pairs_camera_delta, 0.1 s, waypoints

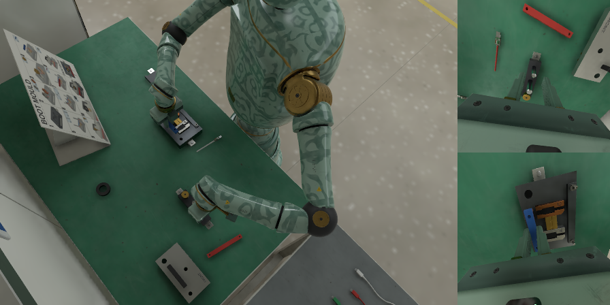R -226 -112 1230, -9 41 91, 72 -60 34, 13. L -72 191 1058, -9 41 91, -72 61 -34, 36. Base. Camera 1162, 10 -42 -90

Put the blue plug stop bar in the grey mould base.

R: position x=+0 y=+1 z=+3 rotation rx=-0.1 ry=-0.1 rz=+0.2 grip=-13 | L: position x=+0 y=+0 z=+0 | base forward=+0 left=+0 turn_left=-0.1
